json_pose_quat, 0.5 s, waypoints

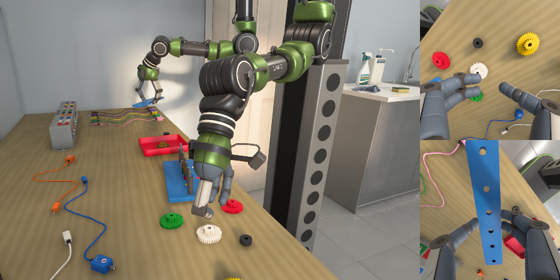R 424 -368 145, -2 1 -100, -77 64 2, 33, tips 0 -26 145, 12 25 146, -12 25 146. L 473 433 93, -6 -7 -100, 69 72 -9, 27, tips 0 22 129, 12 -22 131, -12 -21 131. Base. Camera 649 807 374, -38 -86 -33, -92 40 2
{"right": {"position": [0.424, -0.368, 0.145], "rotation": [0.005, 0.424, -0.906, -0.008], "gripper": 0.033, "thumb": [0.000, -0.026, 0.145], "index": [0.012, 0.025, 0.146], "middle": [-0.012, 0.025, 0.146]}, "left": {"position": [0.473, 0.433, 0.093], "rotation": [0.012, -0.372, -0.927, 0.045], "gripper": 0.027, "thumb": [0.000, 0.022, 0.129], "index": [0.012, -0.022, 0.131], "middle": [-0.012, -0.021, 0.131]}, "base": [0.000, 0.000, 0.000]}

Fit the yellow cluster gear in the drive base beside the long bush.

{"right": {"position": [0.424, -0.367, 0.146], "gripper": 0.018, "thumb": [0.000, -0.006, 0.138], "index": [0.012, 0.008, 0.141], "middle": [-0.012, 0.007, 0.140]}, "left": {"position": [0.481, 0.531, 0.045], "rotation": [0.012, -0.305, -0.951, 0.043]}}
